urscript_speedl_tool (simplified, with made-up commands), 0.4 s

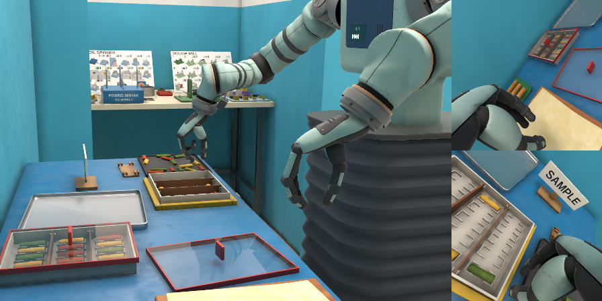R -67 304 1289, 28 96 4, -96 28 -6, 8, tips 13 24 105, 13 54 105, 6 36 62. L 118 203 646, 0 100 0, 100 0 9, 22, tips 13 -22 105, 17 -56 105, 3 -57 105. Base. Camera 1166, 0 22 98, 100 -2 0

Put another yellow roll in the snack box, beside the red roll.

right: speedl(in_tool([-0.161, 0.045, -0.009, -0.33, 0.25, 1.50]), a=5)
right: rq_move(227)
right: set_thumb([0.000, 0.000, 0.000])
right: set_index([0.002, 0.003, 0.001])
right: set_middle([0.000, 0.000, 0.000])
left: speedl(in_tool([0.001, 0.001, -0.001, 0.00, 0.00, 0.00]), a=5)
left: rq_move(185)
left: set_thumb([0.000, 0.000, 0.000])
left: set_index([0.000, 0.000, 0.000])
left: set_middle([0.000, 0.000, 0.000])
set_base([0.000, 0.000, 0.000])
